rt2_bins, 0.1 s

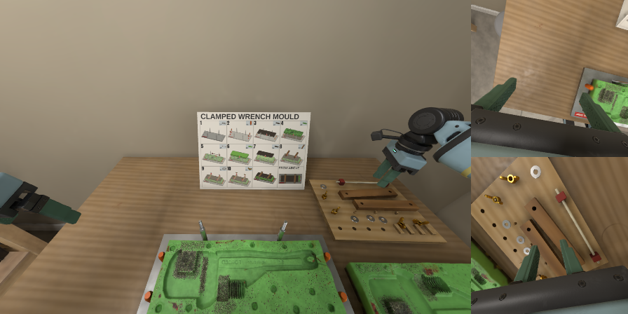R 552 -487 115, -5 11 -99, 92 -38 -9, 36. L 344 365 241, 22 1 -98, 1 -100 -1, 110. Base. Head 0 40. Camera 194 0 512, 77 0 -64, 0 -100 0

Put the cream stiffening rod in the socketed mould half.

0 141 119 127 122 125 146 171 128 128 128 128 128 128 0 128 128 128 128 128
